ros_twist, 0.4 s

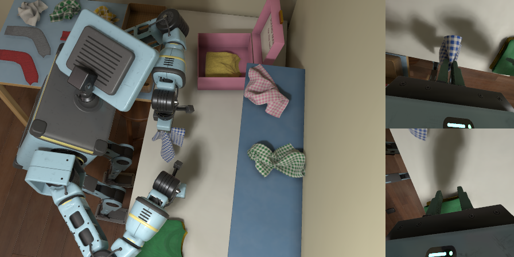R 431 -206 945, 1 18 -98, 100 -1 0, 37. L 386 13 1032, 1 1 -100, -1 -100 -1, 9. Base. Camera 578 -639 2399, -7 43 -90, 99 13 -1

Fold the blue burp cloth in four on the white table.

right_twist: {linear: {x: -0.002, y: -0.004, z: -0.002}, angular: {x: -0.06, y: 0.00, z: 0.01}}
right_gripper: {position: 0.037}
left_twist: {linear: {x: 0.056, y: -0.001, z: -0.069}, angular: {x: 0.00, y: 0.00, z: 0.00}}
left_gripper: {position: 0.006}
cmd_vel: {linear: {x: 0.000, y: 0.000}, angular: {z: 0.000}}
